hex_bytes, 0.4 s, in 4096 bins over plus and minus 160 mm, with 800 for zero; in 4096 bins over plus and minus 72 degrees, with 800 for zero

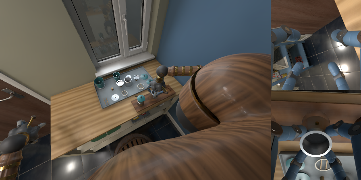R 188 739 461, 0 100 1, -96 0 27, 60, tips 0 -39 179, 39 0 178, -1 41 179, -41 0 178. L -760 704 115, -63 70 32, 67 29 68, 90, tips 0 55 179, 54 0 179, 0 -55 179, -54 0 179. Base. Head -29 57. Camera 858, 0 83 55, 100 0 0

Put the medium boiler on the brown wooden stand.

8257DE937800800800C468008008008008008007F47F98068008008008028048038008008008A3800800800800800800800800800800800800800800800800800
